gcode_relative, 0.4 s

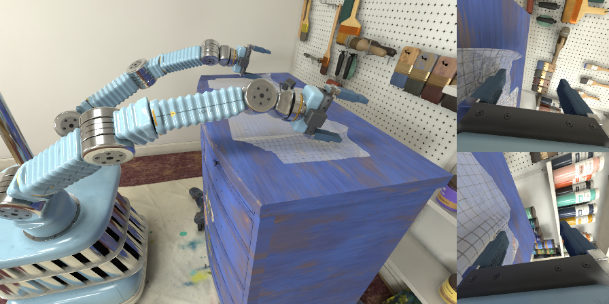R 853 -342 920, 96 -15 -23, 21 -11 97, 94. L 837 179 921, 97 0 -22, 22 -3 97, 94. Camera 469 -759 1147, 20 81 -55, 97 -22 3

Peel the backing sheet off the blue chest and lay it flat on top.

T1 G91 G1 X-25.9 Y-3.3 Z8.0 A0.5 B1.6 C1.0 S94.0
T2 G91 G1 X-19.7 Y-15.0 Z-1.2 A0.0 B0.7 C0.0 S93.6
